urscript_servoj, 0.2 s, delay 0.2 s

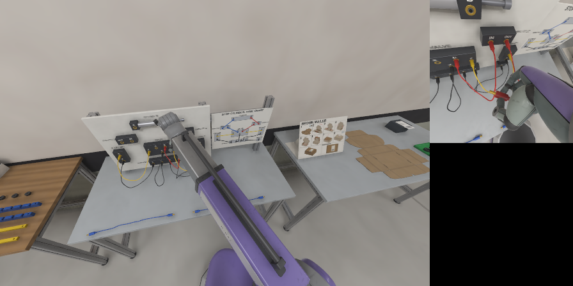R joints -49 103 152 -10 -91 76, 493 505 358, -30 32 -90, 84 -36 -41, 0, tips 17 36 104, 19 58 104, 7 33 70, -8 29 64, -17 31 56. Torso joints 696. Base. Camera 36 190 920, 70 15 -70, 21 -98 0
servoj([-0.8577, 1.8040, 0.152, -0.1750, -1.5934, 1.3304])
rq_move(255)
set_thumb([0.017, 0.036, 0.104])
set_index([0.019, 0.058, 0.104])
set_middle([0.007, 0.033, 0.070])
set_ring([-0.008, 0.029, 0.064])
set_little([-0.017, 0.031, 0.056])
set_torso([0.696])
set_base([0.000, 0.000, 0.0000])

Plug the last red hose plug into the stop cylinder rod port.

servoj([-0.8580, 1.8266, 0.195, -0.1875, -1.6477, 1.6493])
set_thumb([0.018, 0.045, 0.098])
set_index([0.021, 0.046, 0.097])
set_middle([0.007, 0.032, 0.070])
set_ring([-0.009, 0.029, 0.063])
set_little([-0.017, 0.031, 0.057])
set_base([0.000, 0.000, 0.0001])
